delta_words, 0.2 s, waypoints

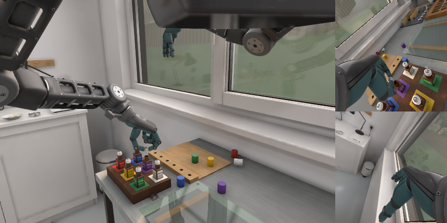R 6 11 1035, 0 100 0, -27 0 96, 96, tips 15 -12 123, 21 106 124, 4 106 125, -13 107 122. L -84 333 691, 0 100 0, -99 0 -10, 4, tips 17 -33 107, 18 -59 108, 6 -44 66, -10 -42 58. Camera 432, -1 27 96, 100 3 0

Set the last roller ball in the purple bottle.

R right 0 L down 1 ccw 1 close 3t500499499i500503498m500500501r500500501
